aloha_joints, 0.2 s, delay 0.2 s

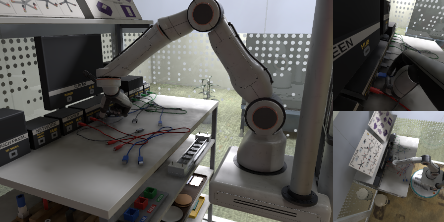R joints -6 27 99 -74 59 131, 738 -81 14, 47 -3 -88, -6 -100 0, 0, tips 24 52 155, 26 79 158, 9 62 105, -14 58 94, -30 56 84. Torso joints 442. Base. Camera 2 884 415, 39 -87 -30, -91 -41 -1
[-0.109, 0.475, 1.733, -1.291, 1.032, 2.288, 0.00, 0.024, 0.052, 0.155, 0.026, 0.079, 0.158, 0.009, 0.062, 0.105, -0.014, 0.058, 0.094, -0.030, 0.056, 0.084, 0.442, 0.000, 0.000, 0.000]

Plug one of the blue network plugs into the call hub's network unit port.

[-0.119, 0.491, 1.710, -1.287, 1.046, 2.281, 0.00, 0.026, 0.069, 0.147, 0.029, 0.064, 0.148, 0.009, 0.062, 0.099, -0.014, 0.058, 0.088, -0.029, 0.057, 0.079, 0.442, 0.000, 0.000, 0.000]
